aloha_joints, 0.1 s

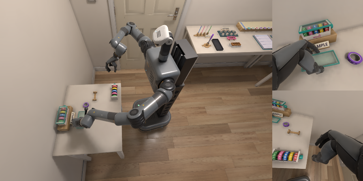R joints 23 85 -5 140 -107 87 -86, 404 -173 156, 2 36 -93, 85 -49 -17, 37, tips 16 20 123, 26 74 125, 6 73 124, -13 40 67. L joints 90 53 -107 78 106 -22 43, 730 147 27, -9 -41 -91, -100 7 7, 34, tips 16 -13 124, 27 -82 125, 6 -45 64, -13 -42 57. Torso joints 606. Base. Camera 439 606 1105, -16 -48 -86, -96 27 3
[1.571, 0.918, -1.876, 1.357, 1.857, -0.385, 0.745, 0.35, 0.016, -0.013, 0.124, 0.027, -0.082, 0.125, 0.006, -0.045, 0.064, -0.013, -0.042, 0.057, 0.400, 1.482, -0.086, 2.436, -1.861, 1.514, -1.502, 0.39, 0.016, 0.020, 0.123, 0.026, 0.074, 0.125, 0.006, 0.073, 0.124, -0.013, 0.040, 0.067, 0.606, 0.000, 0.000, 0.000]

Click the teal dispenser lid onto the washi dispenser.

[1.666, 0.990, -1.895, 1.475, 1.816, -0.424, 0.835, 0.19, 0.019, -0.030, 0.122, 0.025, -0.064, 0.123, 0.006, -0.045, 0.064, -0.013, -0.043, 0.056, 0.395, 1.484, -0.080, 2.438, -1.859, 1.513, -1.502, 0.39, 0.017, 0.020, 0.123, 0.026, 0.074, 0.125, 0.006, 0.073, 0.124, -0.013, 0.040, 0.067, 0.606, 0.000, 0.000, 0.000]
